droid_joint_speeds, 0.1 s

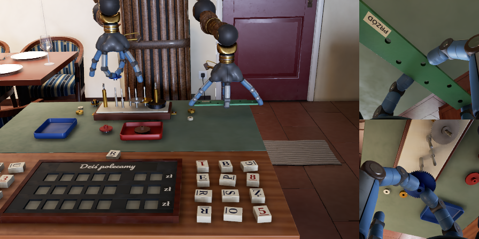R joints -6 -6 -7 112 -1 -106 39, 474 -147 922, 0 -1 -100, 90 -44 0, 10, tips 0 -14 162, 115 0 177, 0 16 162, -117 0 177. L joints -10 2 18 88 0 -90 -12, 544 296 804, 0 0 -100, -100 8 0, 35, tips 0 30 163, 139 0 164, 0 -25 163, -137 0 164. Torso joints 600. Base. Camera 2003 87 1337, -93 1 -37, 3 100 -3

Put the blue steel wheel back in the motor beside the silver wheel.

[-0.14, 0.09, -0.18, -0.27, 0.00, 0.18, 0.14, 1.00, 0.000, 0.000, 0.000, 0.000, 0.000, 0.000, 0.000, 0.000, 0.000, 0.000, 0.000, 0.000, 0.00, 0.00, 0.00, 0.00, 0.00, 0.00, 0.00, 0.90, 0.000, 0.000, 0.000, 0.000, 0.000, 0.000, 0.000, 0.000, 0.000, 0.000, 0.000, 0.000, 0.000, 0.000, 0.000, 0.00]
